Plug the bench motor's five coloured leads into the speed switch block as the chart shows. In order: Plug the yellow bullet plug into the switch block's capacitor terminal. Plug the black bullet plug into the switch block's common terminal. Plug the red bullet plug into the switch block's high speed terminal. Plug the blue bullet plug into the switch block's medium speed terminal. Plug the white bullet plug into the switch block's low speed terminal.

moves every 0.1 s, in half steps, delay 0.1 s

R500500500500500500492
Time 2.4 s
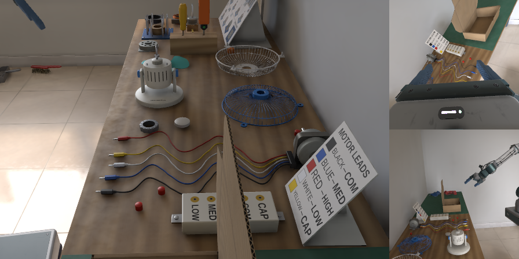C533 R436552446563558449424535446110e321478461

R500502500499498503500
R500506500502494508492
R504516503504488516500
R506526503503482523492
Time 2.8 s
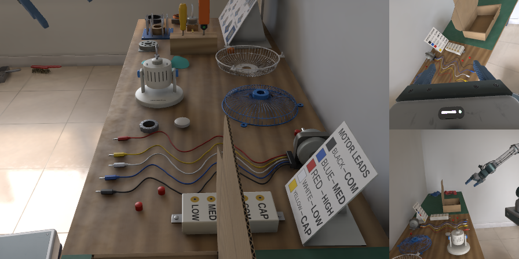C533 R436553446562561451424532444094e321478461

R510538506503478528500
R513546507505478531492
R513550507505478531500
R514552509504478529492
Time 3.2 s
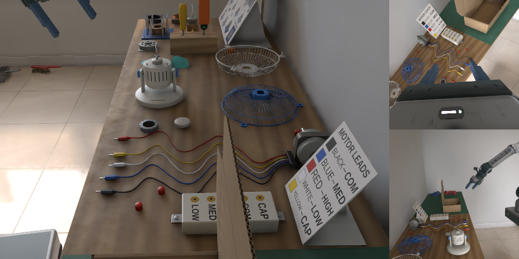C533 R438562447554575463428519433078e326478462

R513550507504478529500
R513550507505476531492
R513552507505476531500
R512552505504478529492
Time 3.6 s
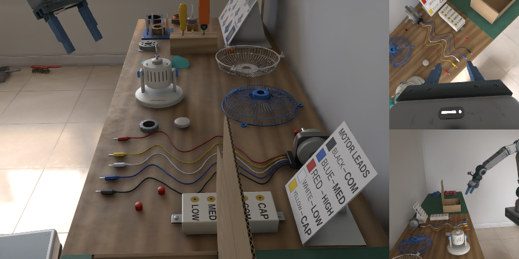C533 R441573448541587474438506422062e338479463

R512550505504478529500
R512550505505476531492
R512550505505476531500
R511550503506478528492
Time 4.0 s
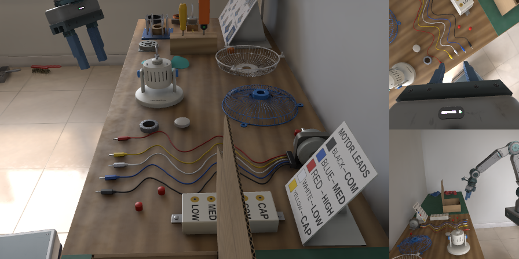C533 R444584450524596483452496412046e352483464

R509550504506478528500
R508552503504478529492
R509552504504478529500
R511550503504478529492
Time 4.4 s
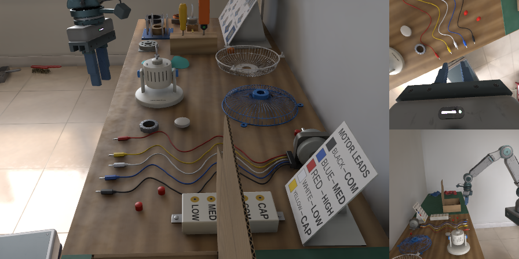C533 R446596450505599489468491406030e367489462

R508550503504478529500
R507552501504478529500e567550469
R507552501504478529500e566556454
R508552498504478529500e565562452
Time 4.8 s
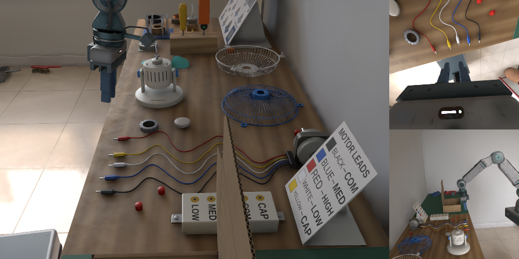C533 R447607451484598491487489401022e382499458

R507552501504478529500e564568459
R505552502506478528497e562574463
R505552502506478528497e558582456
R506550499504478529500e556594448
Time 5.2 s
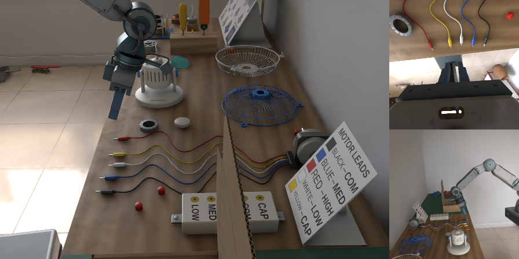C533 R449618451464593490506492401019e395513449

R506548499504478529500e551600446
R504544500505480527500e544604450
R502538499503486519500e531586464
R502532499501492511500e517556482
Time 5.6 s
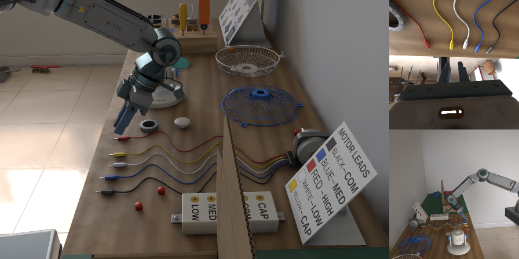C533 R450628451447584487523499403019e406534438

R500522500e512528496
R501516502e505512502
R500510500500500500500e503508501
R500504500
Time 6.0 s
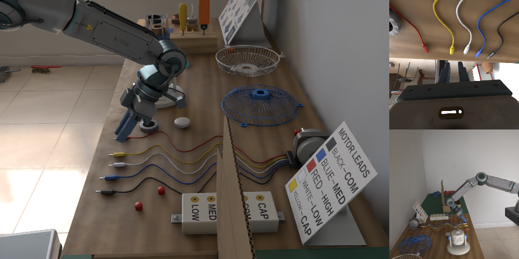C533 R450633451445582486525500403019e409543435

R500502500
R500502500
R500504500
hold
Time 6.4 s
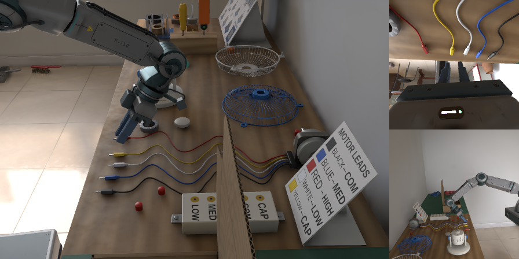C533 R450633451445582486525500403019e409543435

hold
hold
R503504501500504500500
R504510503500510500500
R506520503500518500500
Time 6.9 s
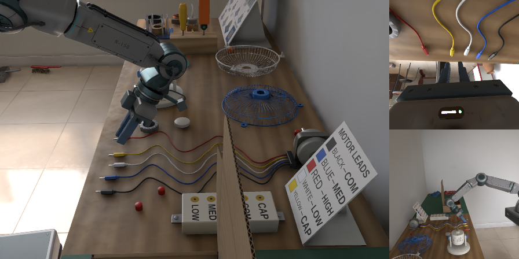C533 R450634451444582486524500403019e409544435

R508528503500524500500
R508532503500522500500
R504530503500516500500
R501524502
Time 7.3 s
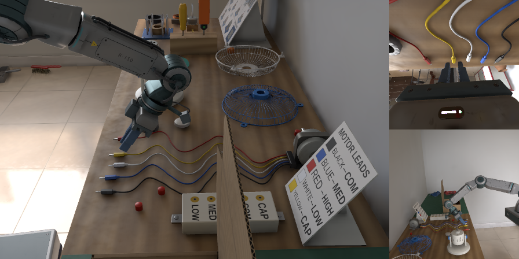C533 R452640452443582495508500400019e411549435

R500518500
R502510499
hold
hold
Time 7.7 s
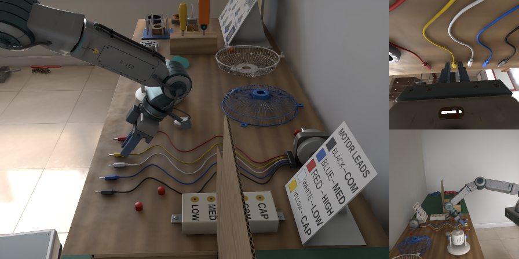C533 R452644452443582496506500400019e412552435

hold
R498502501
R494504501
R491506500
R490506498
R492508497
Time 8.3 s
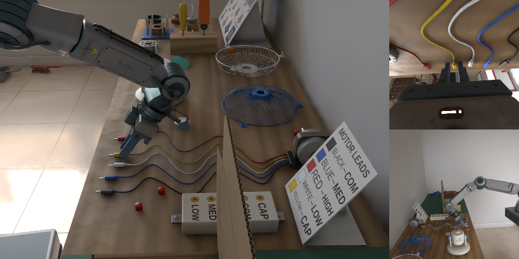C533 R451645452443582496506500400019e411552434

R493506499
R491506500
R491506500
R500500500
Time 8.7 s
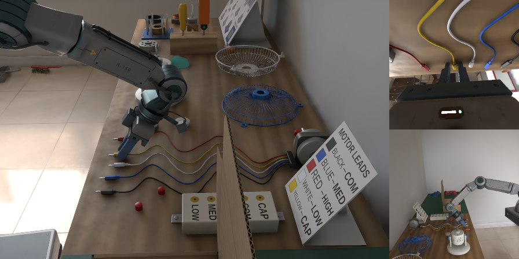C533 R449646452443582496506500400019e411551433

hold
hold
hold
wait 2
R500500500500500500481
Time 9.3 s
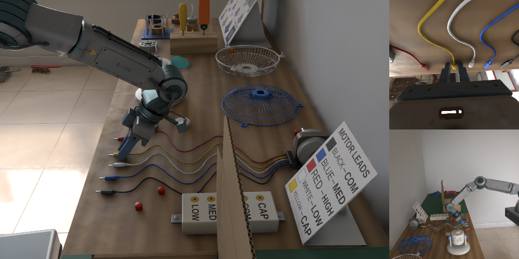C533 R450646452443582496506500400019e411552433

R500502500
hold
hold
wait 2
R504494498500502496500
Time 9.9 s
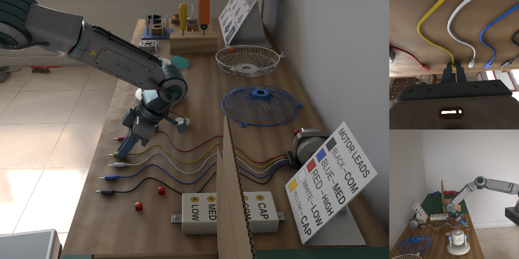C533 R450646452443582496506500400010e411552433

R506484494499502489500
R513458491498504479500
R520436487498504471500
R531418481498504470500
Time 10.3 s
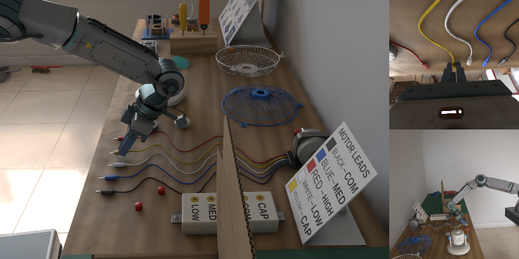C533 R451642451450586496504498400010e409545431

R538410478497506468500
R547412473497506468500
R553418468498504470500
R562430463498504470500
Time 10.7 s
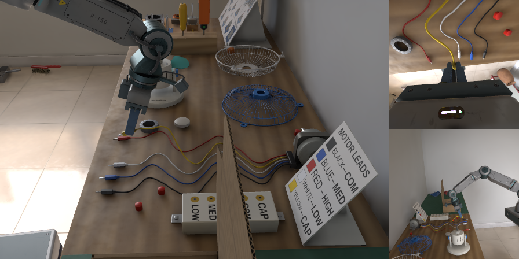C533 R459623446472596496500496400010e400528428

R569442459497504468500
R573456455497506468500
R577468453497506468500
R581480453497504468500
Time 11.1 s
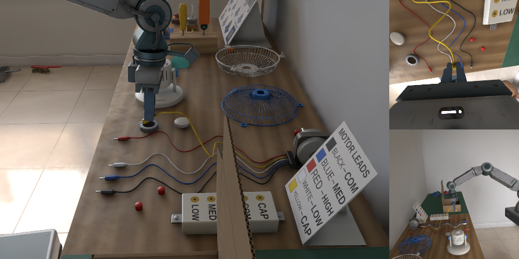C533 R474610437494600494495494400010e395522427

R581488453497504468500
R580494451497504468500
R580494451497504468500
R580496451497506468500
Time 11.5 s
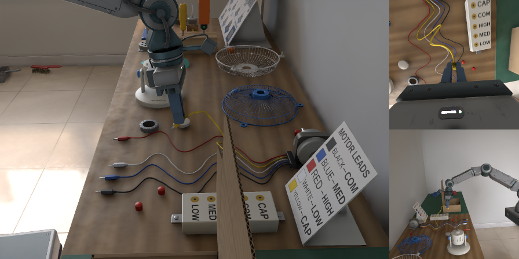C533 R491607427518598492490493401010e397525425

R581496453497506468500
R580498454497504468500
R580498454496504466500
R579504452497504465500
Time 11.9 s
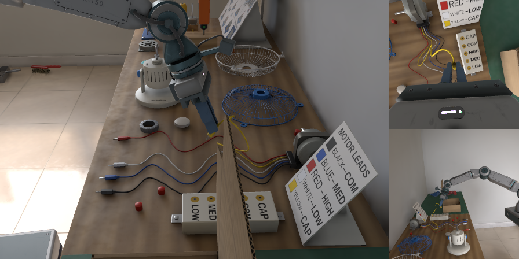C533 R509606416539591488485494401010e400532424

R578514454498504467500
R571532458497506468500
R562546463497506468500
R542556473496506466500
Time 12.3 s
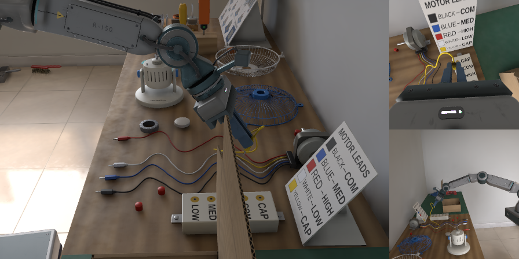C533 R525609406560579485480496402010e405543423

R526562484497504468500
R510556497498502474500
R499548503499504480500
R496534502499502485500
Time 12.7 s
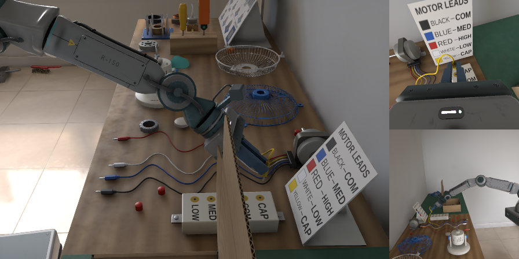C533 R532621402575563481476499403010e407549425

R497524499
R498516496499502498500
R499510498
R499506503
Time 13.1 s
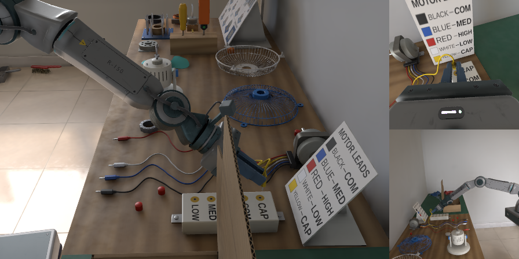C533 R531626401579558480475500403010e411549434

R500504500
hold
hold
hold
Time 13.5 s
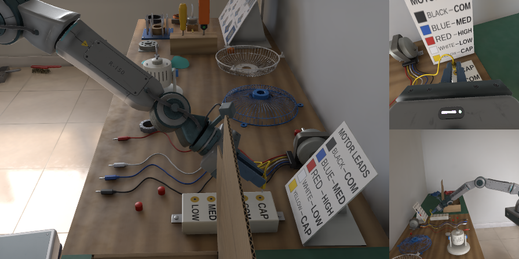C533 R531627402579558479475500403010e411550435

R496506497
R493512495
R495514496
R499512498
R500510500
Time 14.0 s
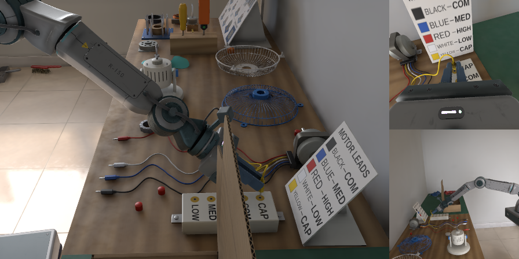C533 R530629401579558479475500403010e412550436

R501508502
R501508502
R500512500
R500514500500500500500
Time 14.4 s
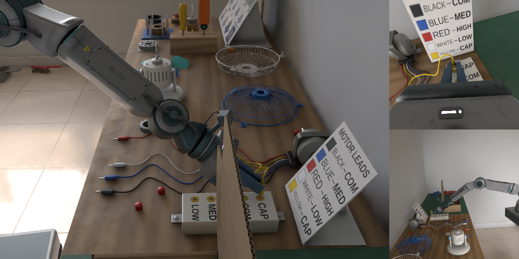C533 R530631401579557479475500403010e412552437

R499516498
R499512498
hold
hold
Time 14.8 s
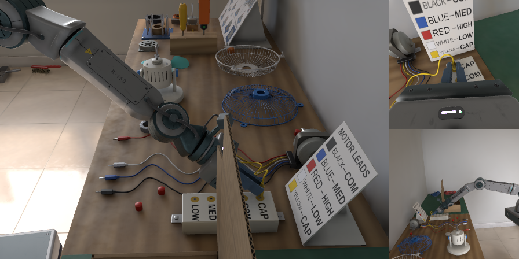C533 R530632401579557479475500403010e413553438

R499510498
R499518498
R499524498
R499530498
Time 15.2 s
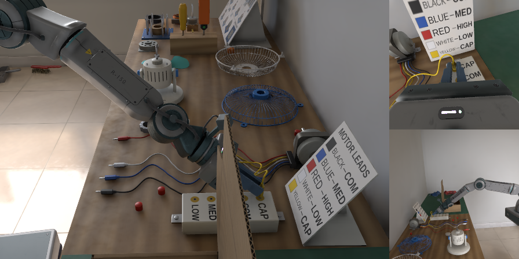C533 R530633401580557479475500403010e413553438

R499532498
R497536499
R497534499
hold
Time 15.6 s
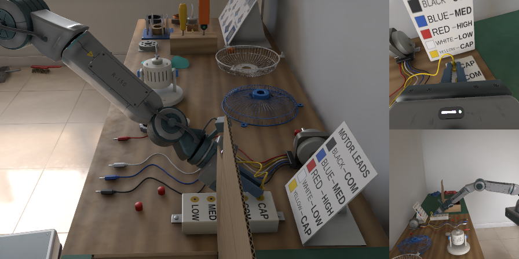C533 R530634401581555479475500403010e414555440

hold
R497518499
R497506499
R497500499
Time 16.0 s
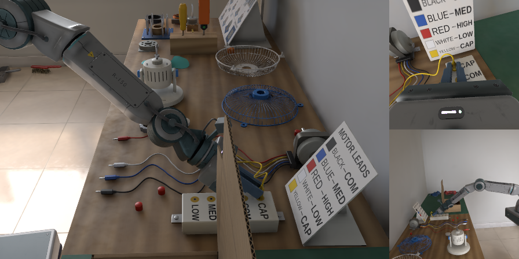C533 R530634401581556479475500403010e414555440

R497498499
R499496498
hold
hold
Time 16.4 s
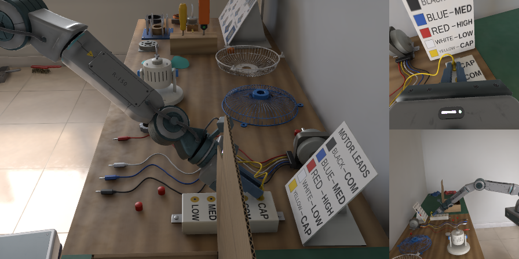C533 R530634401579557479475500403010e413554438

R499496498500500500510
hold
hold
hold
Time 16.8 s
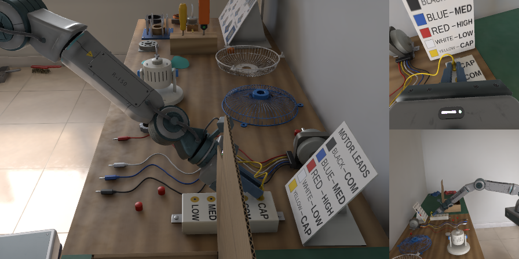C533 R530634401579558479475500403010e413554438

hold
hold
hold
R495498503
R490496503500500504500
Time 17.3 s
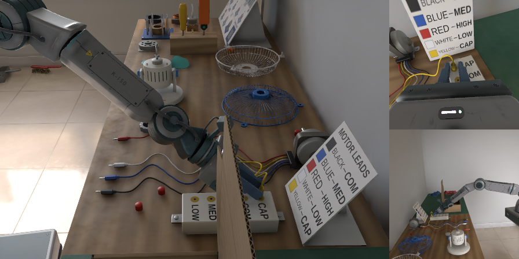C533 R530634401579557479475500403020e413554437

R482488505502498512500
R472478503503498519500
R464468505503498523500
R453462514504496529500
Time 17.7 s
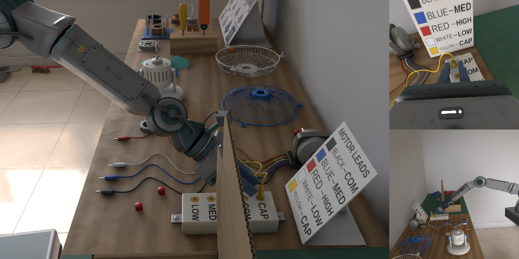C533 R527631401574564480475499403020e409549429

R440462516505496536500
R431468516507494539500
R429478519507494539500
R428486518507496539500
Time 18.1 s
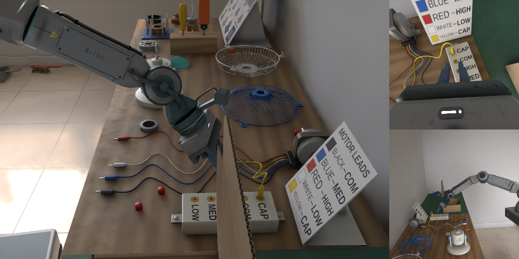C533 R515624405557581485479497402020e401541418

R426494519505496540500
R427502516505496540500
R427506516507496539500
R427508516507496539500
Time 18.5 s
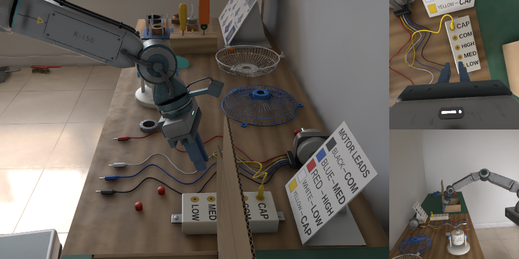C533 R499622408532594490483495402020e397536415

R427508516505496540500
R429508515505496540500e506512499
R429510515505496540500
R428514513505496540500
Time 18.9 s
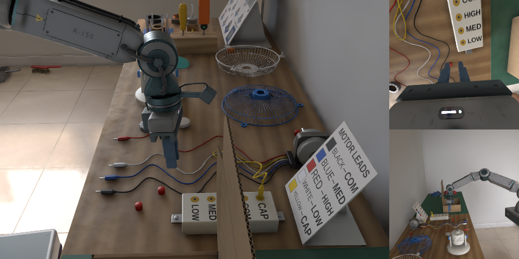C533 R484622412505600495488495401020e397537415

R429516515505498540500
R431518514505498540500
R433522510504496538500
R437526509506496537500
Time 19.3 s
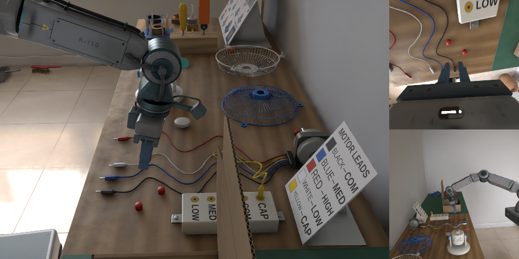C533 R468625415476597499492497400020e399540416

R440528507506496537500e514550493
R448528505505496536500e514562488
R455528501502498530500e510556488
R464526501501498520500
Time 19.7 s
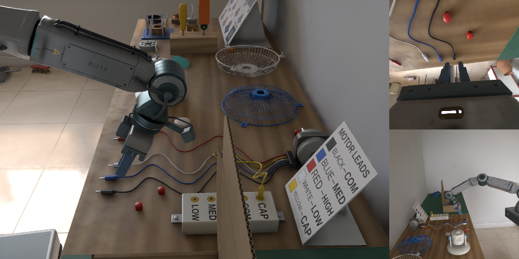C533 R455631417450587502496499400020e402549415

R471522502
R480516501501500502500
R487508500
R494506501
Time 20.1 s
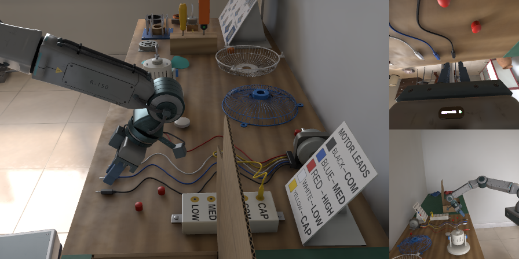C533 R449636417443582502497500400020e402553412

hold
R500500500
hold
hold
R500508500
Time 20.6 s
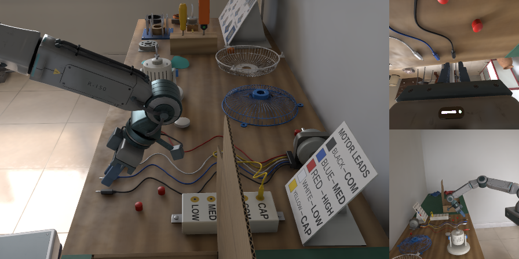C533 R448637417443582502496500400020e401553412

R500516500500498500500
R500526500
R500534500500498500500
R498534501500498500500
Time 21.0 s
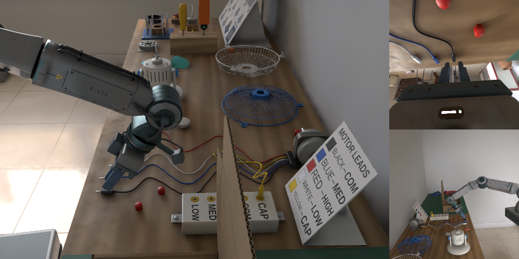C533 R448641417443582501497500400020e402555412

R498526501
R500514500
hold
R500502500
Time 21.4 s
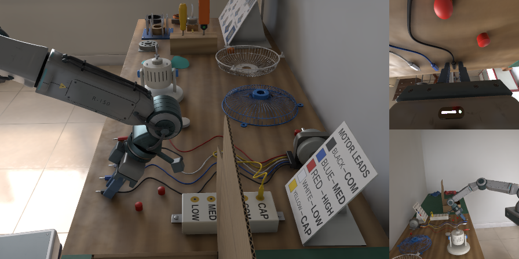C533 R448646417443582501498500400020e403558412

R500502500500500500480
hold
hold
hold
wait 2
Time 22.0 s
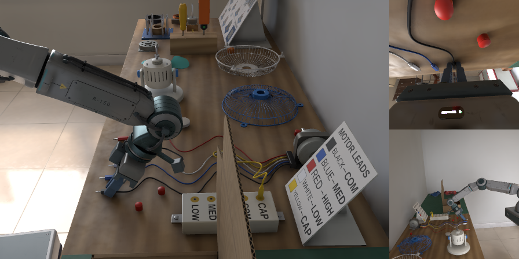C533 R448646417443582501498500400010e403558413

R502492499499500494500
R504482498498500488500
R508454498497502481500
R516430496497504472500
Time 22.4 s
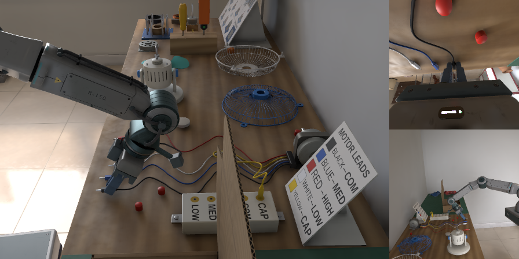C533 R449643417448585500498499400010e401555411

R520410496497504468500e449412477
R522398495497504468500
R526396493496504471500
R533398494496504471500
